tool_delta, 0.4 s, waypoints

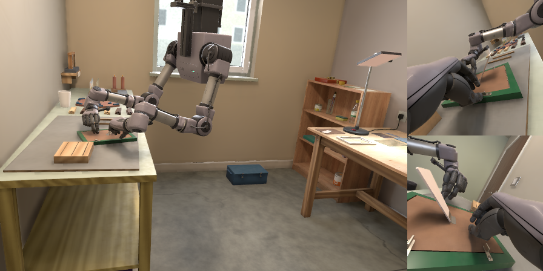R -495 454 1439, 29 82 -49, 12 -54 -83, 6, tips 18 40 122, 22 61 126, 5 61 125, -11 40 66, -27 38 60. L -366 442 1379, -30 83 48, 70 53 -48, 14, tips 15 -32 125, 22 -61 125, 5 -62 125, -11 -40 66, -27 -38 60. Base. Camera 496, 2 29 96, 100 -8 0

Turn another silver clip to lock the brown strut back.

R500490512502500501541t488459502i500501499m500500499r500500500l500499499 L505485517500500500501t500500500i500500500m500500500r500500500l500500500 B500500500
